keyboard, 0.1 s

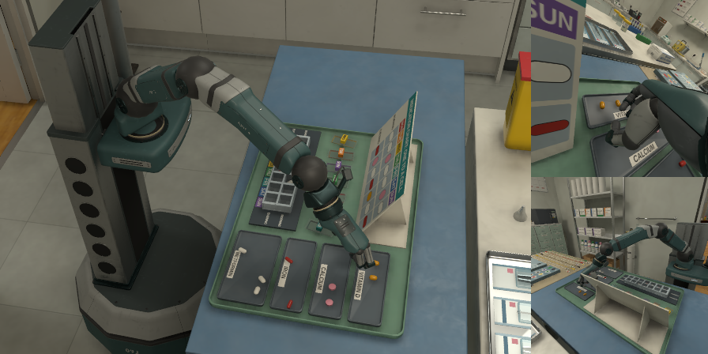R 164 1242 992, 17 98 9, 52 -1 -86, 13, tips 18 27 107, 17 67 108, 6 43 74. Base. Camera 1275, -2 70 71, 100 3 0

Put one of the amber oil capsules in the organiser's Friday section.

> d5 f1 s9 e1 l1
